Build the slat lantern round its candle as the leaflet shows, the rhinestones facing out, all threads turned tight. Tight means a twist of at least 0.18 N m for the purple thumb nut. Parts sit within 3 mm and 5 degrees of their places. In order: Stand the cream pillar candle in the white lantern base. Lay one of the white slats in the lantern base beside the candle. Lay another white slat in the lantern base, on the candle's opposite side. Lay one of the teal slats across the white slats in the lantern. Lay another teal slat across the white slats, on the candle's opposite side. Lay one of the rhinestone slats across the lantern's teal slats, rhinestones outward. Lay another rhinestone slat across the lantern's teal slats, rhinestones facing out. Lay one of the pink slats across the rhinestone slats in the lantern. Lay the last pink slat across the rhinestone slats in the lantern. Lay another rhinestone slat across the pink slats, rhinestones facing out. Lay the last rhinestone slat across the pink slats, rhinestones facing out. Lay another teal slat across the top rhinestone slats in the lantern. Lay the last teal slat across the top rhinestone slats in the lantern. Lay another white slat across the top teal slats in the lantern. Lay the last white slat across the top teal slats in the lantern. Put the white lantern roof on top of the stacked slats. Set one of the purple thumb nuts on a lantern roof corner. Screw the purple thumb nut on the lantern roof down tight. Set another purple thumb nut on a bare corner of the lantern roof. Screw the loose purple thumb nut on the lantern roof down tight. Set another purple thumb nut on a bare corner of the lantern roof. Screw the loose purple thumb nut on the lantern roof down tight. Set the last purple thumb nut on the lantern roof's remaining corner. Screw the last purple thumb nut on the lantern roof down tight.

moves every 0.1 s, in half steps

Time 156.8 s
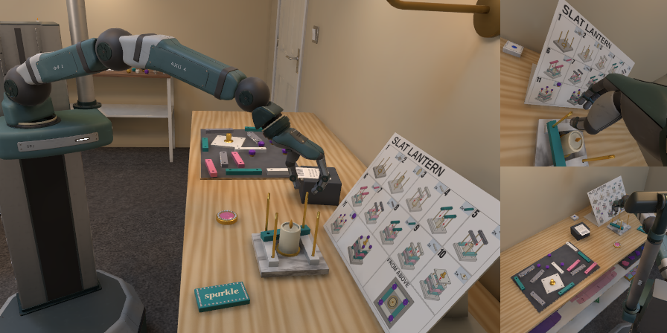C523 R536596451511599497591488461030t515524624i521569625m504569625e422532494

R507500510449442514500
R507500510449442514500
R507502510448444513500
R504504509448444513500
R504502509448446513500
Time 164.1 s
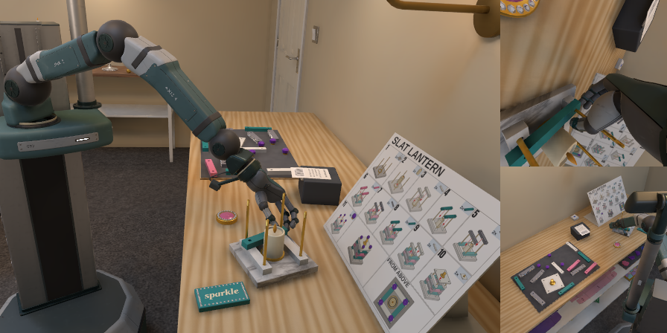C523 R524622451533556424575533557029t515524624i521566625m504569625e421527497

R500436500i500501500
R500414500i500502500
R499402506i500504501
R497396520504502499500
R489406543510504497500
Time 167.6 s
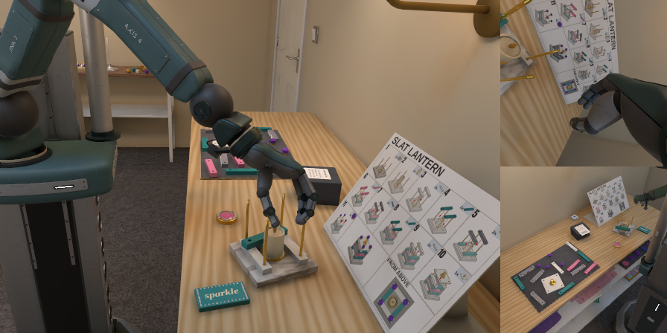C523 R520588397516584448597496524030t515524624i521569626m504569625e416492443

R500498503 B520499486
R499498506 B508499494
B496500498
B485500496
B475500493
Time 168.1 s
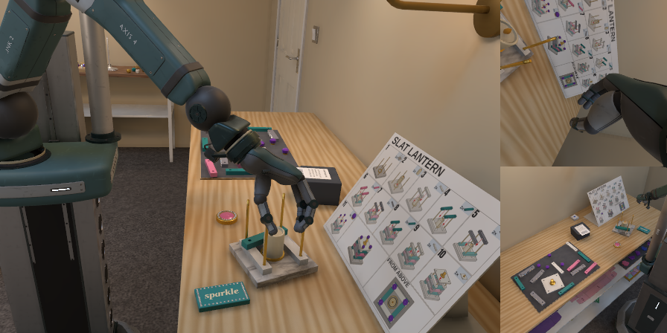C523 R518587395515584447597496522030t515524624i521569626m504569625e416492439

R498498501 B466500489
B458500485
B450501483
B443501482
B438501482
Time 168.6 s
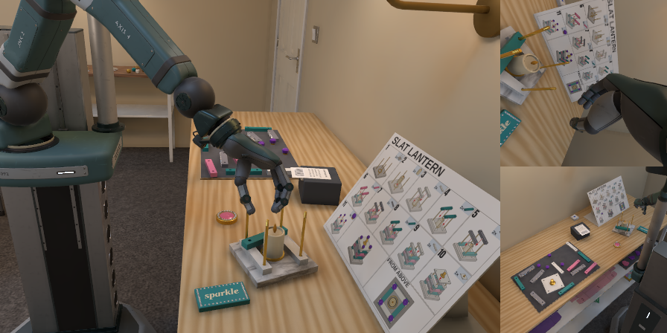C523 R508587412512584447599496517030t515524624i521569626m504569625e409492460

B435501482
B432501481
B431501481
B432501480
R499500498 B435501481
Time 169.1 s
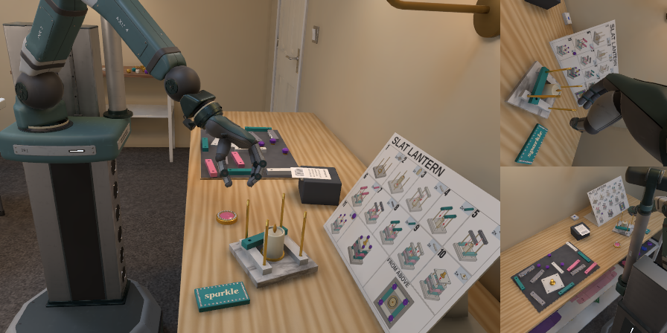C523 R497587438508583446599496510030t515524624i521569626m504569625e402492493

R500500497 B438501482
B443501484
B449501486
B457501488
B466500491
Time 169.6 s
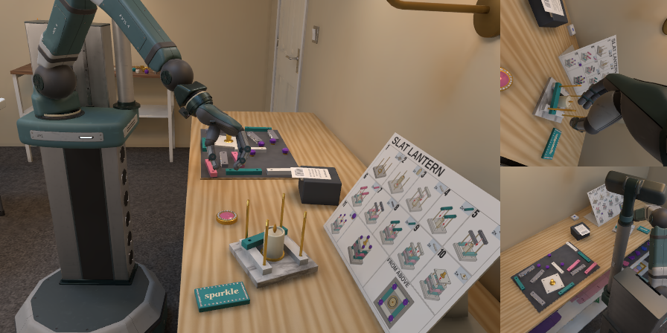C523 R489587458505583445600496504030t515524624i521569626m504569625e397492520

R499502498 B475500494
B484500496
hold
hold
hold
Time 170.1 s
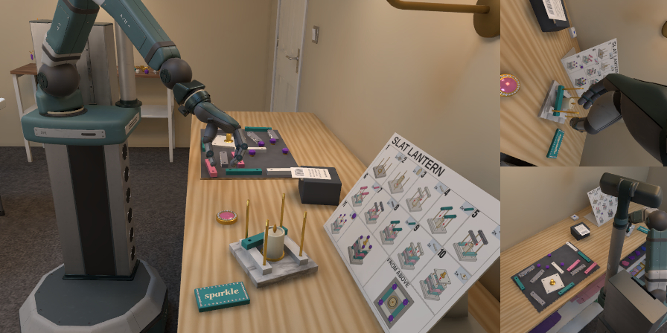C523 R488587462505584445600496503030t515524624i521569626m504569625e396492527

hold
hold
hold
R502496499
R508478497506506498500
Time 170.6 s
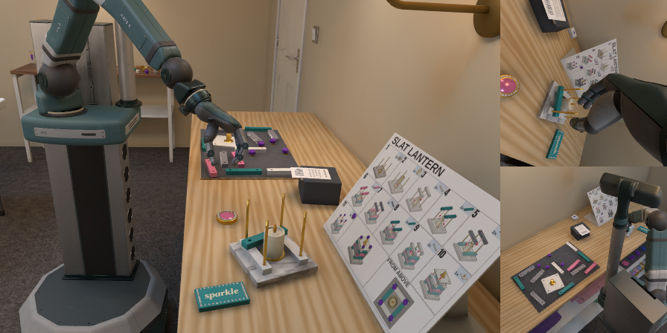C523 R489587462505584446600496503030t515524624i521569626m504569625e396492527

R519464492515514494500
R542476483528528487500
R562498473542540483500
R571514469548548481500
R570520470548550478500
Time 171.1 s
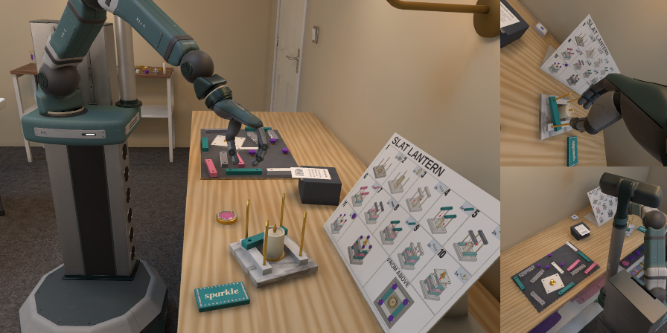C523 R503585458504597476594488467030t515524624i521569626m504569625e404498522

R568522471547550479500
R570524470545550480500
R568526471545552480500
R562526473540548481500
R548526481528538485500
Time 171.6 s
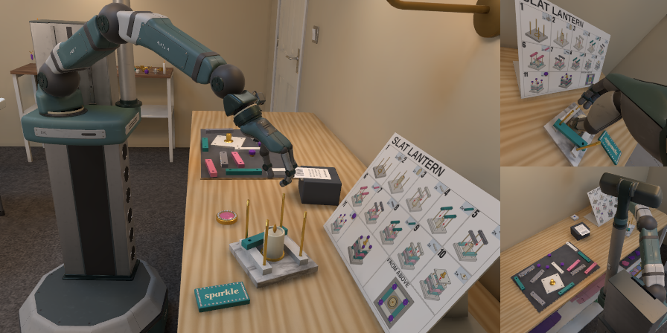C523 R521592452518598511567496426030t515524624i521569626m504569625e417518513

R531526488519524489500
R515516494508512494500
R503506498503504498500
hold
hold
hold
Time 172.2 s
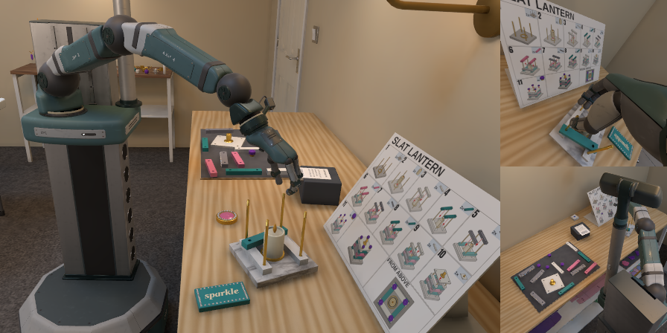C523 R524595451522596516560499420030t515524624i521569626m504569625e420525511

hold
R499498498
hold
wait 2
R498520501502502499500
R497540502
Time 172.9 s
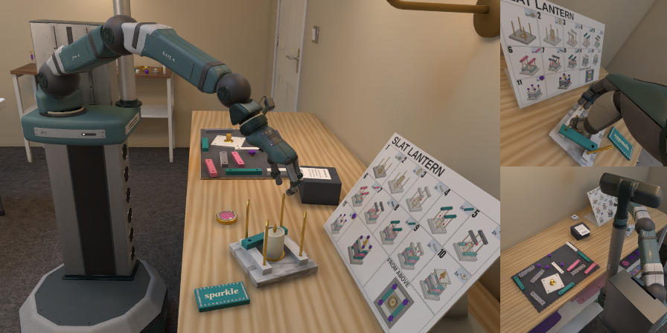C523 R524596451522596516560499420030t515524624i521569626m504569625e420525511

R497550500500502497500
R499548498
R500548500
R500548500
R500550500
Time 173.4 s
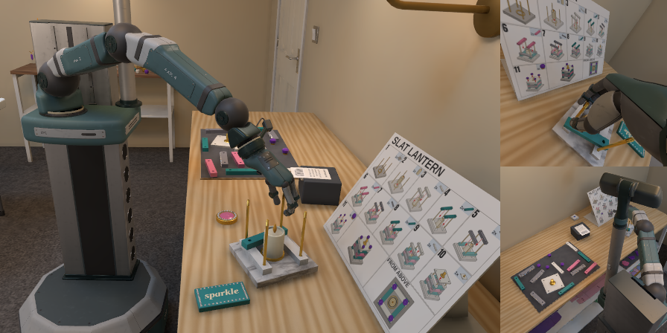C523 R524610451523596516559499419030t515524624i521569626m504569625e422530509

R498548501
R500548500
R500546500
R499540498
R497528500
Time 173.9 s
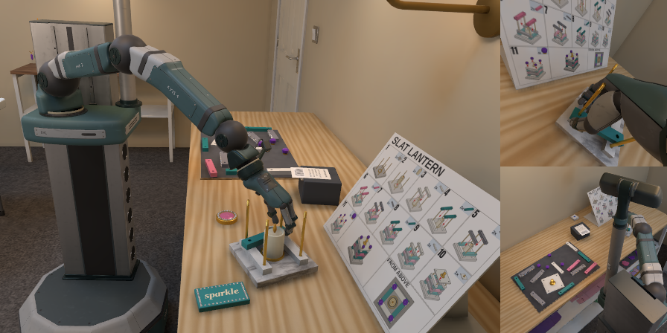C523 R524622451523596516559499419030t515524624i521569626m504569625e424537508

R498516501
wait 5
R500502500
hold
hold
Rt500505500i500494500m500496500
hold
